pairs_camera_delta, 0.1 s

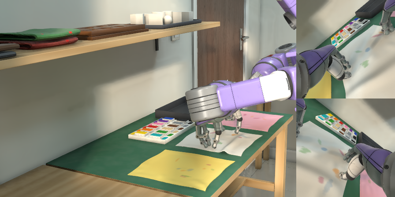R 323 123 1736, 2 97 24, -83 -12 55, 44, tips 15 18 124, 24 77 126, 6 77 125, -10 40 66. L 217 163 1580, 2 97 24, 83 12 -55, 11, tips 15 -23 124, 24 -47 125, 6 -51 126, -10 -40 66. Base. Camera 544, -3 -97 -23

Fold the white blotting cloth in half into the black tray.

R: position x=+0 y=+0 z=+0 rotation rx=+0.0 ry=+0.0 rz=+0.0 grip=-1 thumb thumb_x=+0 thumb_y=+0 thumb_z=+1 index index_x=+0 index_y=+0 index_z=+0 middle middle_x=+0 middle_y=+0 middle_z=+0 ring ring_x=+0 ring_y=+0 ring_z=+0 | L: position x=+0 y=+1 z=+0 grip=-11 thumb thumb_x=+1 thumb_y=-13 thumb_z=-2 index index_x=-2 index_y=+4 index_z=-1 middle middle_x=-1 middle_y=+5 middle_z=-3 ring ring_x=+0 ring_y=+0 ring_z=-1
